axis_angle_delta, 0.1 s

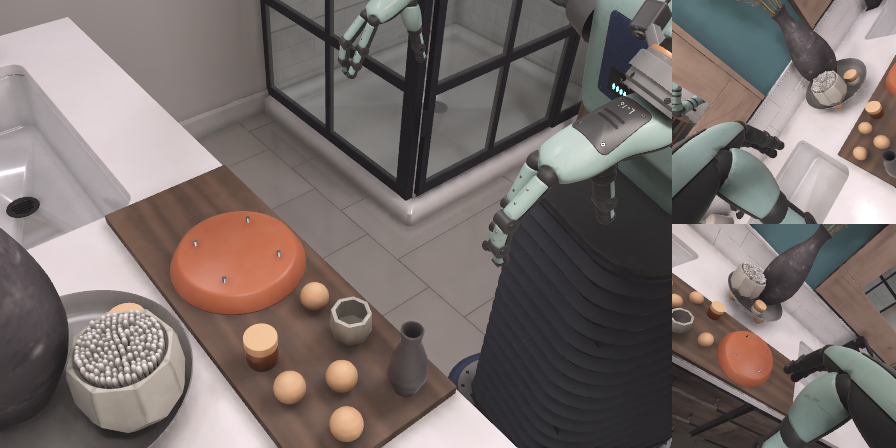R 441 -106 265, 0 -1 -100, 100 0 0, 81, tips 13 -10 103, 18 89 104, 3 90 105. L 493 303 347, 0 -1 -100, -100 0 0, 81, tips 13 10 103, 18 -89 104, 3 -90 105. Base. Camera 785 591 696, -27 -68 -68, -93 36 0

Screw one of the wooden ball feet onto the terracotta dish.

right position: 0.5 -0.5 -0.2; rotation: 0.68 0.72 -0.13 0.4
left position: 0.5 -0.5 -0.1; rotation: 0.71 0.70 -0.08 0.3
base: 2.2 -2.7 1.9
